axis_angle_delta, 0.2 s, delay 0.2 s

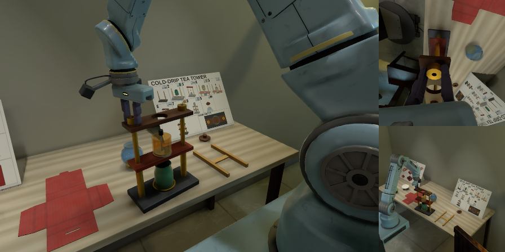R 518 141 273, 0 0 -100, 91 42 0, 27. Camera -17 282 477, 78 -48 -40, -52 -85 -1

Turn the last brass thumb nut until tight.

position: -0.1 -1.1 0.0; rotation: 0.00 0.00 -1.00 52.1; gripper: 0.0
